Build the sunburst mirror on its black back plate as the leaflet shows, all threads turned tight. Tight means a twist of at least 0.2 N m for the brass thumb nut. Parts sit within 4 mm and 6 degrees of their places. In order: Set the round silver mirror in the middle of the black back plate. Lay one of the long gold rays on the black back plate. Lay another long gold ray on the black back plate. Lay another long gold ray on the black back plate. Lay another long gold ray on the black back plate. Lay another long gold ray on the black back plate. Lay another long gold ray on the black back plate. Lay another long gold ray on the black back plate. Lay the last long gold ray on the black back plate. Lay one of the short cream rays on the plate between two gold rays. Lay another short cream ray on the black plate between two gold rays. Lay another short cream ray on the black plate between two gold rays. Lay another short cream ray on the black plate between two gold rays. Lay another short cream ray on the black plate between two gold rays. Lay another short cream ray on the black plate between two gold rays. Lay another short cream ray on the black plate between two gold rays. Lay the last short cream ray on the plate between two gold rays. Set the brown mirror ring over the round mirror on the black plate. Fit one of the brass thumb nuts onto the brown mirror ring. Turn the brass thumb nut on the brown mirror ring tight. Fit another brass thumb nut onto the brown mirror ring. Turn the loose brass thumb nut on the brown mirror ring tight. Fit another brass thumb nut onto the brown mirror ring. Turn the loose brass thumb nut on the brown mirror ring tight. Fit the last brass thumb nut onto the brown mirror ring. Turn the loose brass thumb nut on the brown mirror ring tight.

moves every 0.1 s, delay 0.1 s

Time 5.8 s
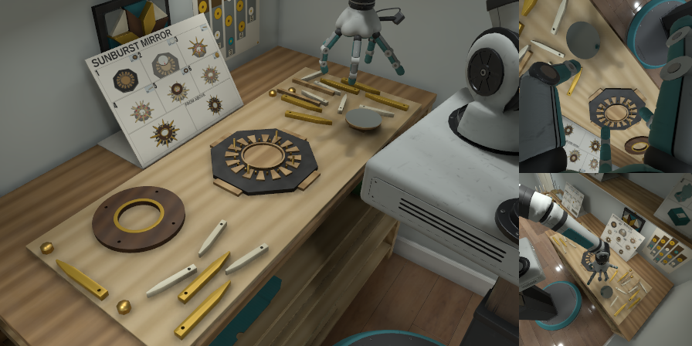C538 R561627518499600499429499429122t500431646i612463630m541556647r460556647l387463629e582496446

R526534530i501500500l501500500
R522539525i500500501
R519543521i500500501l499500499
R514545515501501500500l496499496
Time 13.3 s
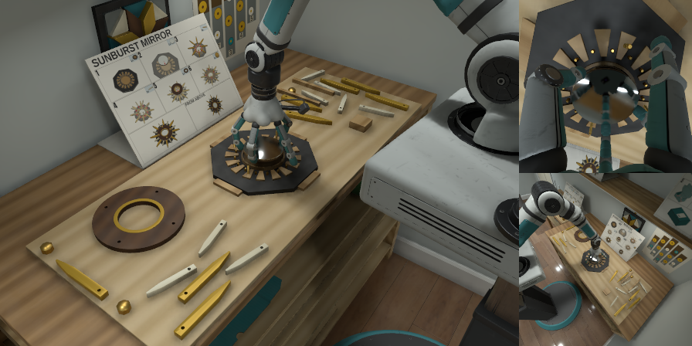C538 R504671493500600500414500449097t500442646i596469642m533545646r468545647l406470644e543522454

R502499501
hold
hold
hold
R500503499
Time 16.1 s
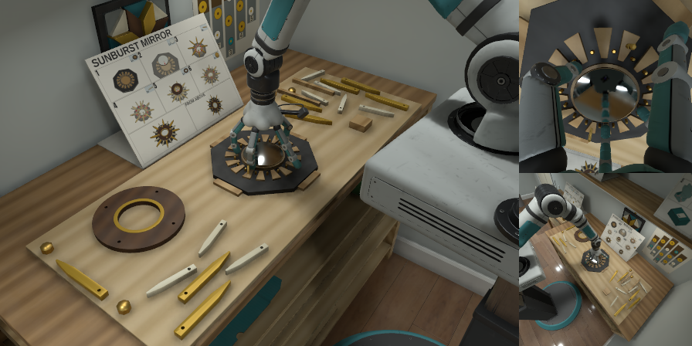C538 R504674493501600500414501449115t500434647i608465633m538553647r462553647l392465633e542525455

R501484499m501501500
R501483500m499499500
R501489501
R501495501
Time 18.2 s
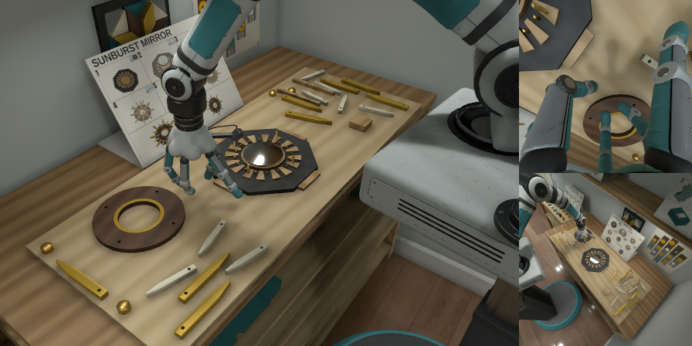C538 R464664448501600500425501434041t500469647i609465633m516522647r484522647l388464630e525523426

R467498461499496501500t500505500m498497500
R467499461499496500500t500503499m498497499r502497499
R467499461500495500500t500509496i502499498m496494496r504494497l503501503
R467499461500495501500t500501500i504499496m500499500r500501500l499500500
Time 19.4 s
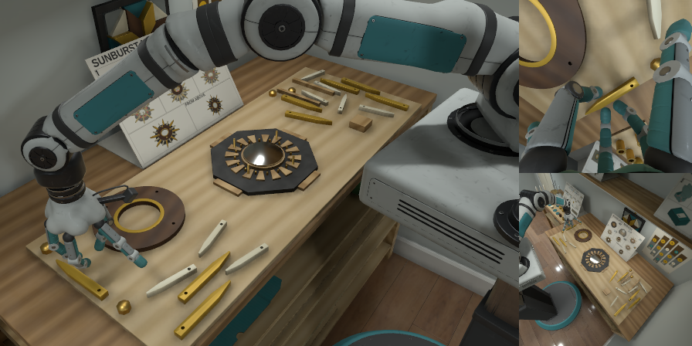C538 R419667396501600500441501419027t500479646i611464631m512517646r488517646l388464629e508555399

R496510493i502500498
hold
Ri502499498
Ri502499498
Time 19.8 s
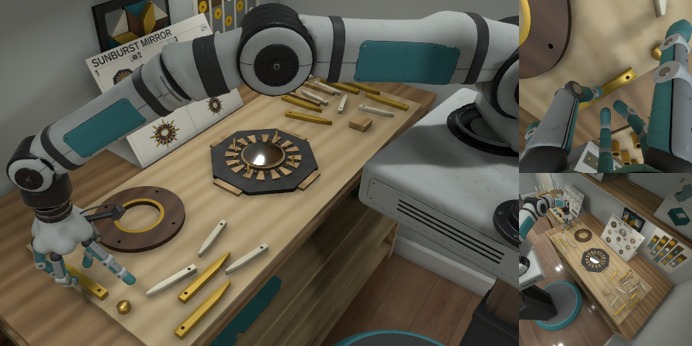C538 R415672392501600500442501418027t500479646i610464632m512517646r488517646l387463629e507564397

R501500501i504499496
R501507501
R502514502
R502515502500499500500
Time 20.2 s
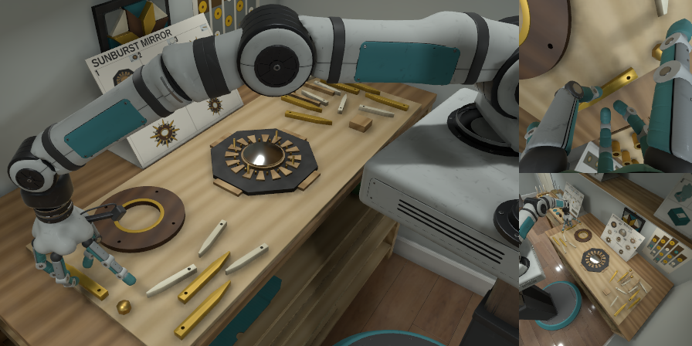C538 R415673392500600500442500418027t500479646i611464631m512517646r488517646l387463629e507565397

R501511501
R502506500
hold
hold
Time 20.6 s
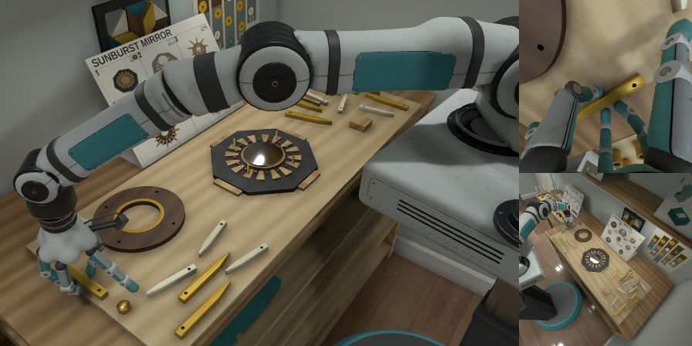C538 R415679393501600500443500418027t500479646i611464631m512517646r488517646l387463629e506570398

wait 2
Rt500503500m499498500r501498500
hold
Rt500504500
Rt500504500m499498500r501498500
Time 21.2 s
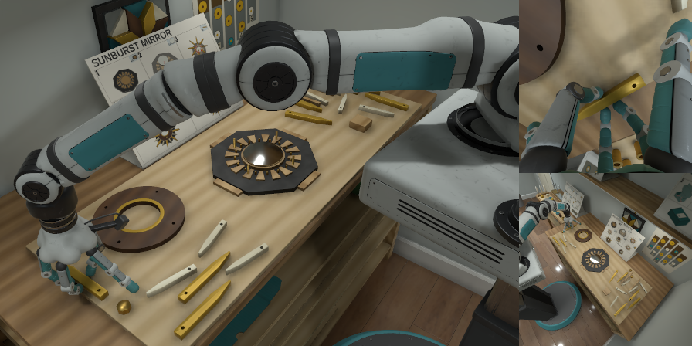C538 R415679393500600500443500418024t500481646i611464631m512516646r488516646l387463629e506570398

Rt500504500m499498500r501498500
Rt500504500m499498500r501498500
Rr501498500
Rt500504499m499498500
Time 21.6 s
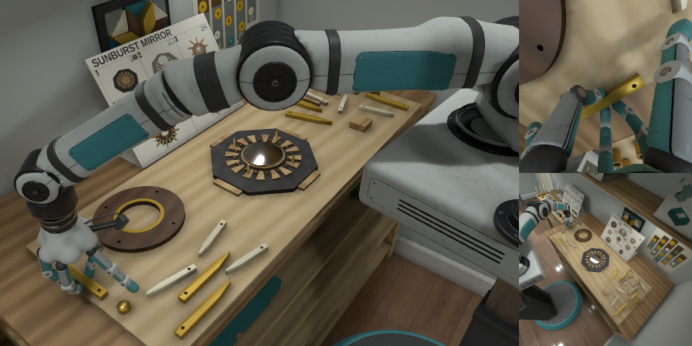C538 R415679393500600500443500418020t500484648i611464631m511515647r489515647l387463629e506570398

Rt500504499r502498500
hold
Rt500504499
Rr501498500
R502497500
R504488503500498501500
R507479509500496501500
R514474522499493500500
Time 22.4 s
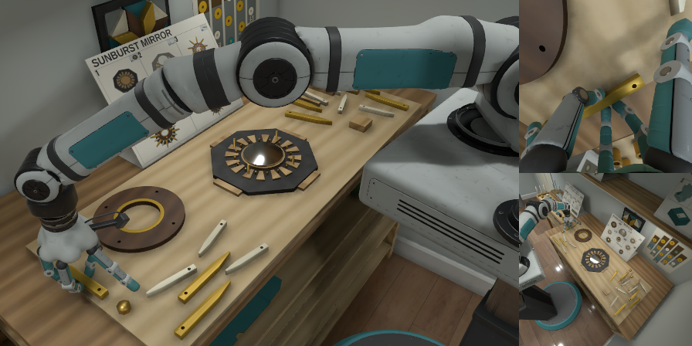C538 R416677393500600500444500417020t500485648i611464631m511516648r490516648l387463629e506567398

R522476534499491500500
R526481542500491500500
R528487544501491500500
R528493545500490499500
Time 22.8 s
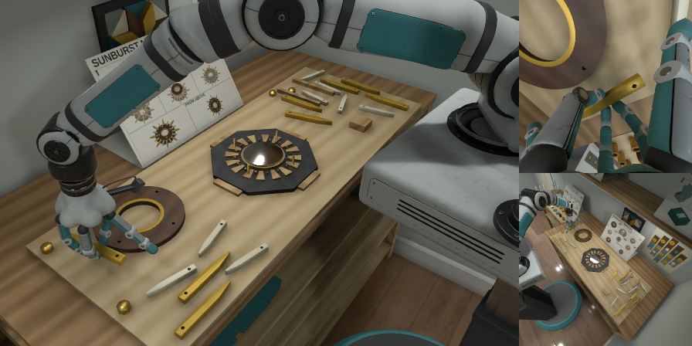C538 R423668407499600499454499411020t500485648i611464631m511516648r490516649l387463629e509548405

R528495546500490499500
R529497546500490500500
R529497545501491500500
R529498546501491500500
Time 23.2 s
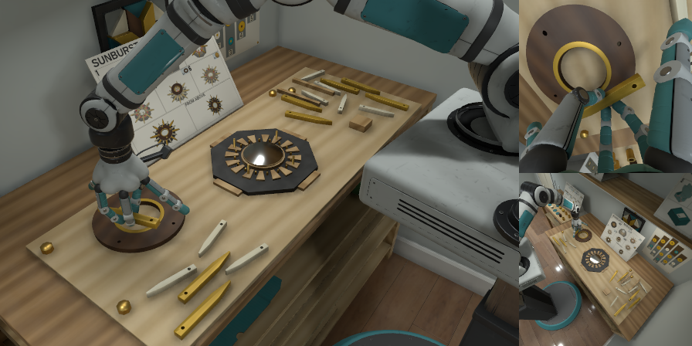C538 R436666427500600499469499405020t500485648i611464631m511516648r490516649l387463629e514538415

R529499546500490500500
R529499546500490500500
R529499545501491500500
R529499545501491500500
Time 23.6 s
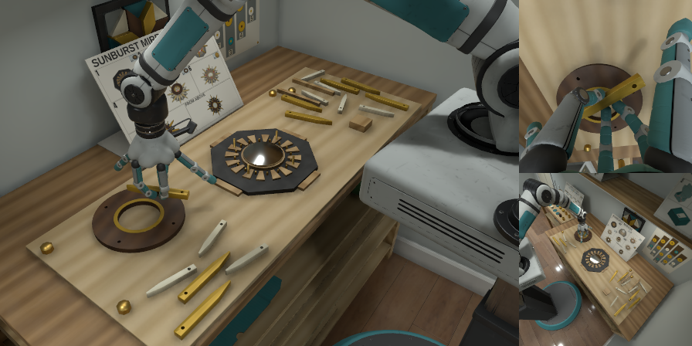C538 R448666447499600499483499401020t500485648i611464631m511516648r490516649l387463629e519533426

R529499545500490499500
R528499546500490499500
R528499546500491500500
R528499545500491500500
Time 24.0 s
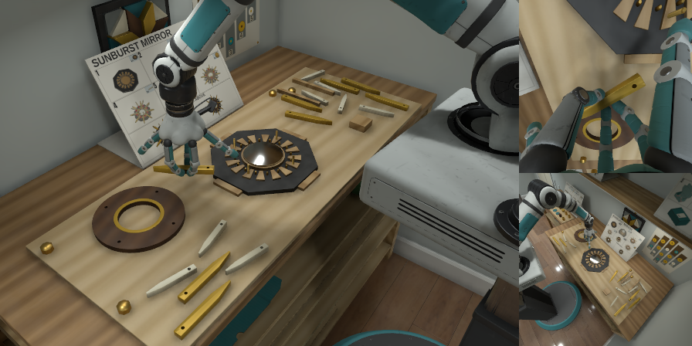C538 R460666468500600499498499400020t500485648i611464631m511516648r490516649l387463629e525530437

R527498542501491500500
R522499534501493500500
R517499525501495500500
R510499513500497500500
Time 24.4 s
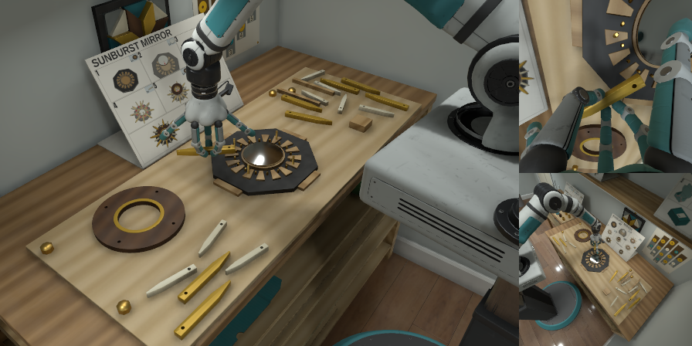C538 R471666486500600500511500401020t500485648i611464631m511516648r490516649l387463629e530530446

R503499504
hold
R501499500
R502500500
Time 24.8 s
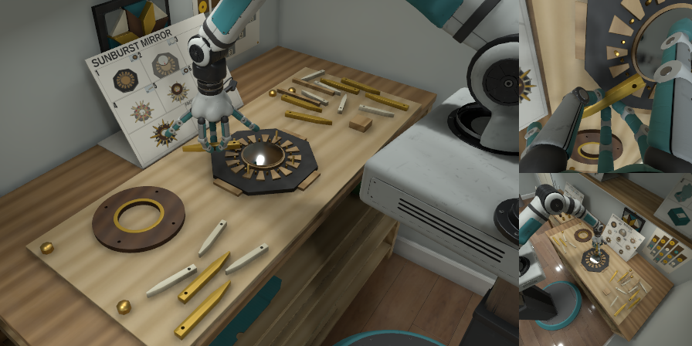C538 R473666489500600499514499401020t500485648i611464631m511516648r490516649l387463629e531530448

R502505500501500501500
R501512500
R501514499500500501500
R501512499
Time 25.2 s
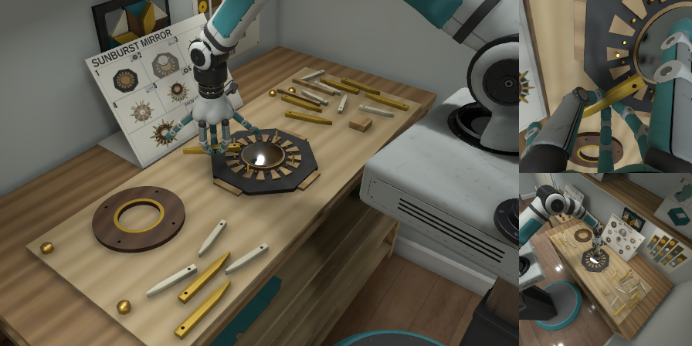C538 R473669489499600500514500401020t500485648i611464631m511516648r490516649l387463629e531532448

R502509500500500501500
R502506501
R502505500
R501504500
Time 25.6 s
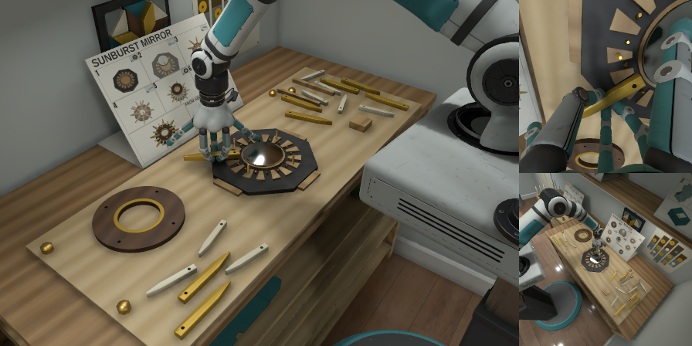C538 R473673489498600500514500401020t500485648i611464631m511516648r490516649l387463629e530535449

R501503500
R501502500
R502501500
hold
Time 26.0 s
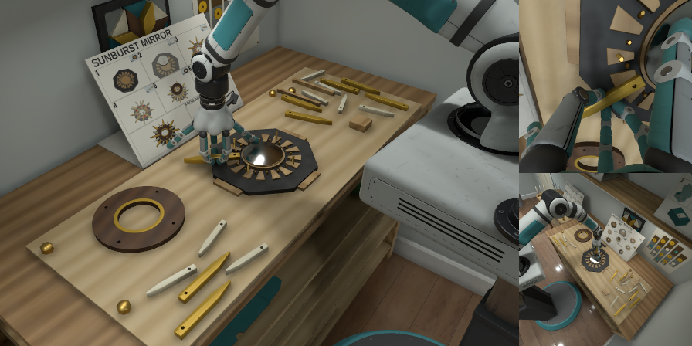C538 R473675489498600500514500401020t500485648i611464631m511516648r490516649l387463629e529536450

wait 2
Rt500502499i501500499m500499499r500499499
R501499500t500499500i501500500m500499500r500499500
Rm500501500r500501500
Rt500499500i501500499m501501500r499501500
Rt500499500i499500501m501501500r499501500
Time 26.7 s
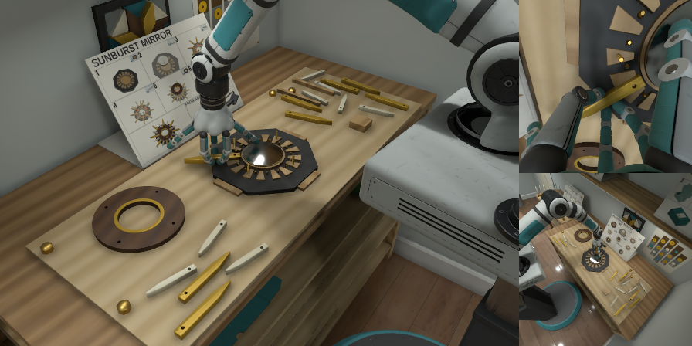C538 R473676489498600500514500401022t500483648i611464630m511517648r490516648l387463629e529536450

R501497500t500499500m501501500r499501500
R501487500500502500500t500495500i500500501m503504500r497504500
R501478497500505500500t500494499i501499499m503503499r497503499
R502477482500512500500t500496498i502499498m502501499r498501498
R502481466500520500500t500499499m500499500r500499499
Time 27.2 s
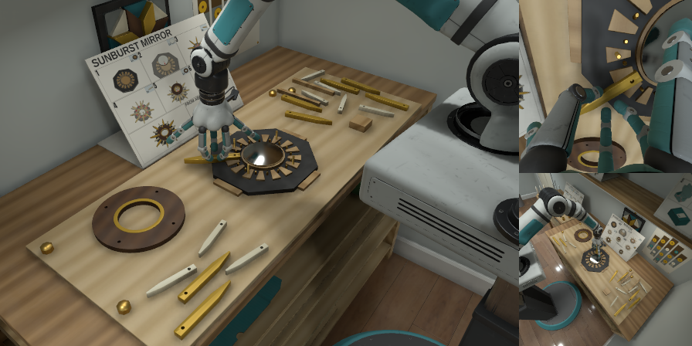C538 R473671489498600500510500401029t500479648i611464631m513519647r487519648l387463629e530533448

R502487455500526500500m499498500
R502494451500528500500
R502498450499529500500r500499500
R502498450499530500500
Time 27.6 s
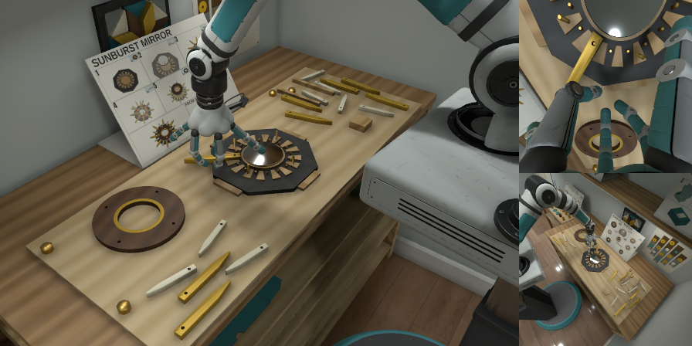C538 R474665473498600501479501402029t500478647i613463629m513518647r487518647l387463629e531523438

R502499449499530499500
R502499449499529500500
R502499450499529500500
R502499450499529500500
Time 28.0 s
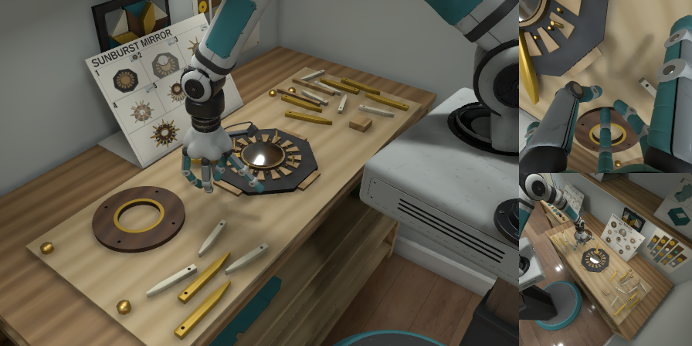C538 R474665448499600501434500425028t500478647i613463629m513517647r487518647l387463629e529518427

R502499449499529500500
R502499449499530500500
R503499450499530500500
R502499450499529500500
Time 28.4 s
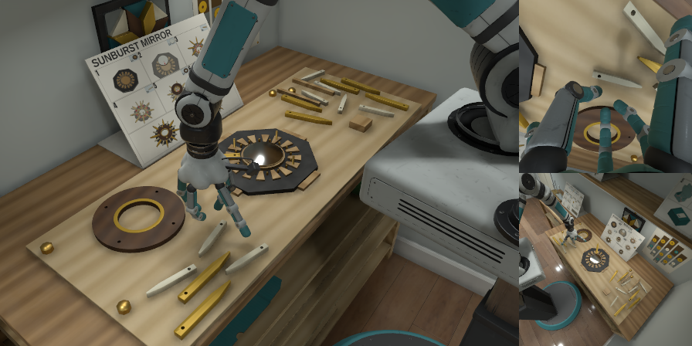C538 R474665425500600501408500461028t500478647i613463629m513517647r487518647l387463629e528516415

R502499450499529500500
R502499449499530500500
R502499449499530500500
R502500450499529500500
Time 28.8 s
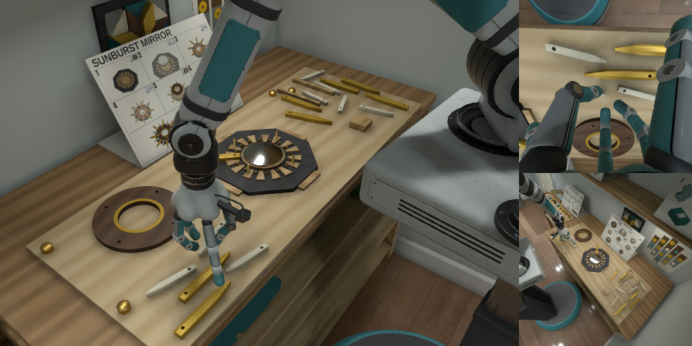C538 R475665403500600501400500505028t500478647i613463629m513517647r487518647l387463629e527515403

R502504452499528500500
R502508456500527500500
R502512467500522501500
R502514480499516501500
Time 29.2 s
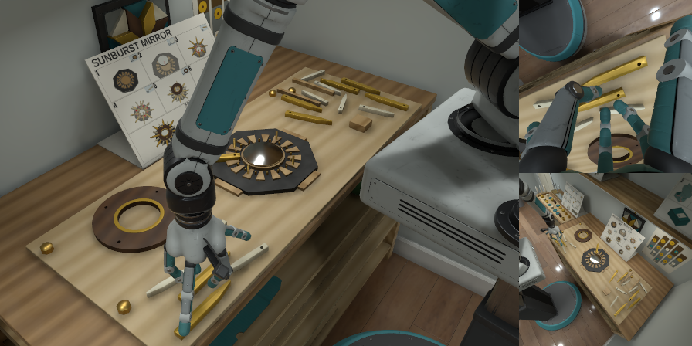C538 R475667382501600501411500546028t500478647i613463629m513517647r487518647l387463629e526517390

R502509491499509500500
hold
hold
hold
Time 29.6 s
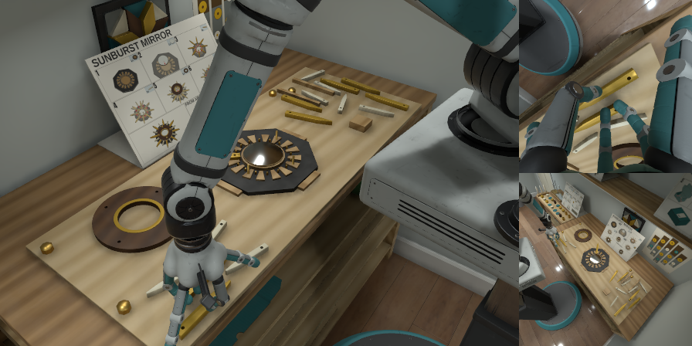C538 R475672376500600500420500560028t500478647i613463629m513517647r487518647l387463629e525520387

R500508501
R500516501499500500500
R500516500
R501512500
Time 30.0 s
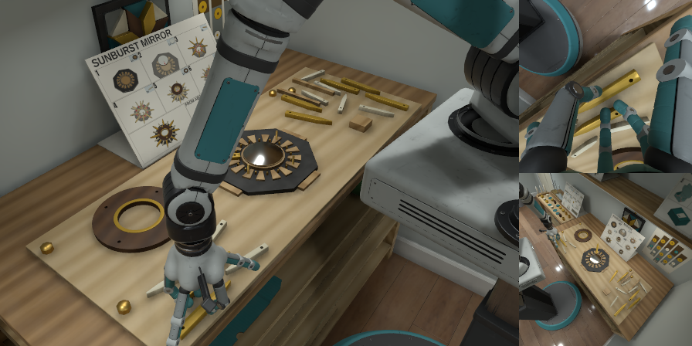C538 R475675376500600500420500560028t500478647i613463629m513517647r487518647l387463629e523523387

R502506500
hold
hold
Rt500503500m499498500r501498500
R501499500t500504500
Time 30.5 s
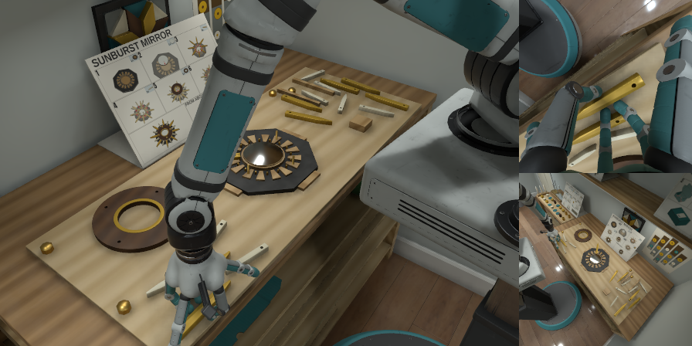C538 R475679376500600499420501560028t500478647i613463629m513517647r487518647l387463629e521525387

Rt500504500m498498500r501498500
Rt500504500r502498500
Rt500504500m498498500
Rt500504500
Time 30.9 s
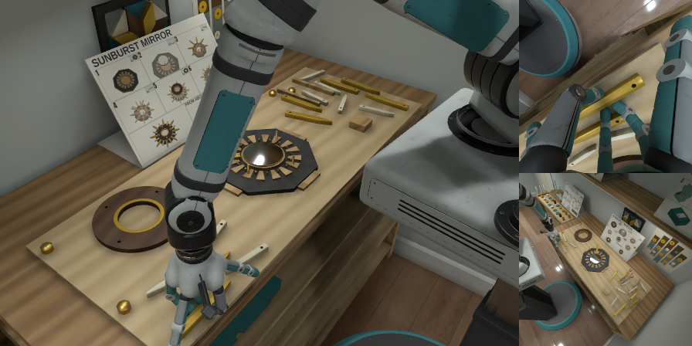C538 R475679376500600499420501560022t500482647i613463629m511516647r488516647l387463629e521525387

Rt500504499r501498500
Rt500504499m499498500
hold
Rr501498500
Rt500504499
hold
R501498501500501500500t500504499
R502489504500508500500
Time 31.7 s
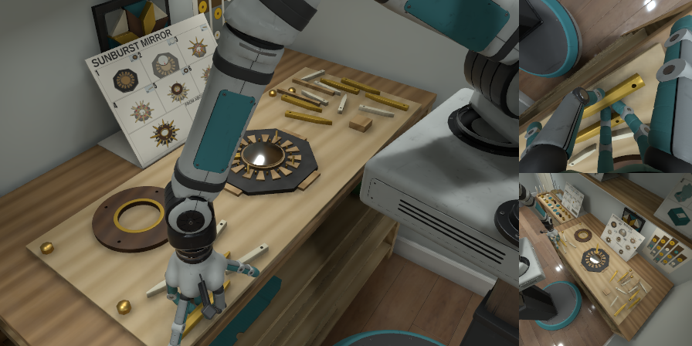C538 R475679376500600499420501560020t500484649i613463629m511515648r489515649l387463629e521525387

R505480510500517501500
R510476522500524501500
R514477534500530500500
R517483541500533499500
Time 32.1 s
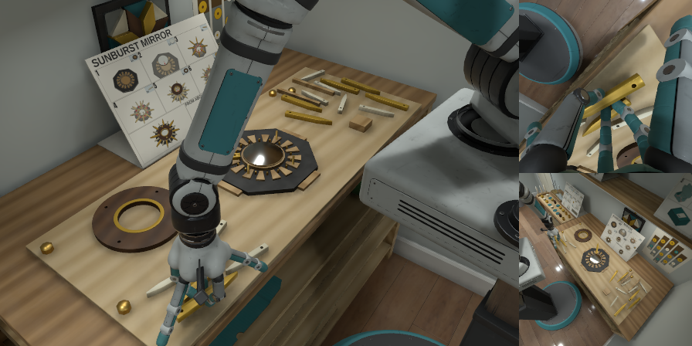C538 R477672381499600499435500576020t500485649i613463629m511516648r489516649l387463629e525519390

R518488544500534499500
R518492545501534500500
R519495545501534500500
R519497545500534500500
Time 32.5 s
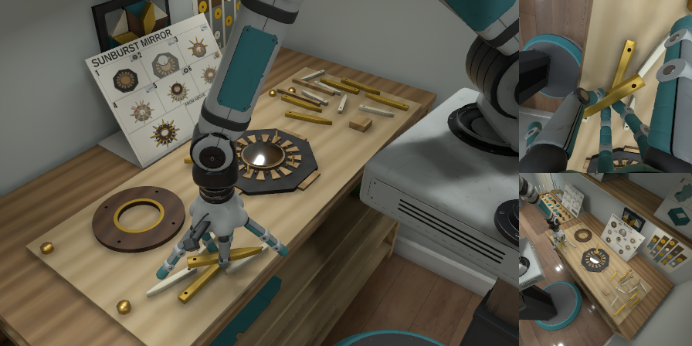C538 R484666400500600499482501598020t500485649i613463629m511516648r489516649l387463629e530512401

R519498545500534500500
R519499545501534500500
R519499545501533499500
R519499545500533499500
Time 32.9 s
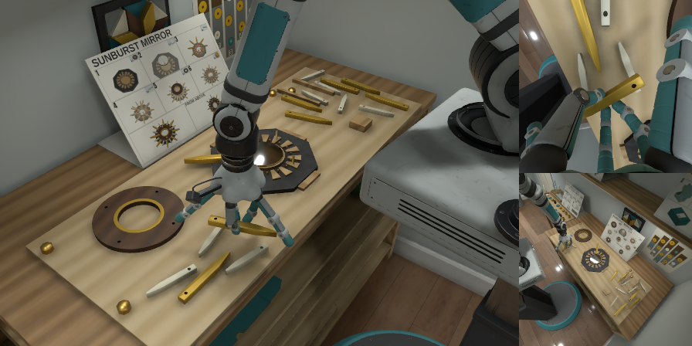C538 R492666420499600499534501594020t500485649i613463629m511516648r489516649l387463629e533510413

R518499546501534500500
R519500546501534500500
R519499545501534500500
R519499545501533500500
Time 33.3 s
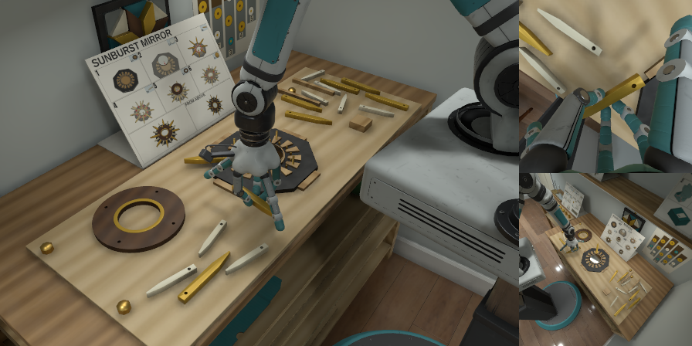C538 R500666441500600499576501565020t500485649i613463629m511516648r489516649l387463629e537509426

R518499542500531500500
R515499535500526500500
R511499527501520499500
R506500514501511499500
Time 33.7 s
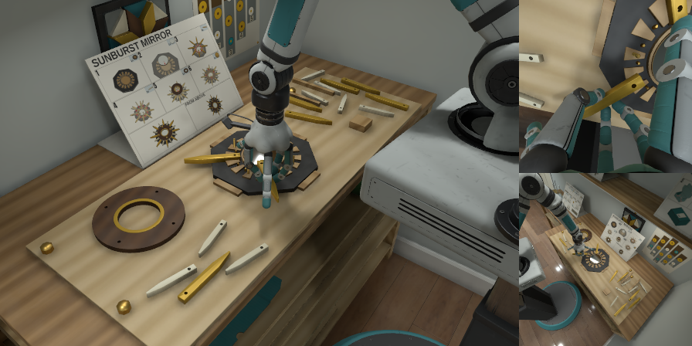C538 R507666459499600499597501523020t500485649i613463629m511516648r489516649l387463629e542510437

R503499504
R501499500
hold
hold
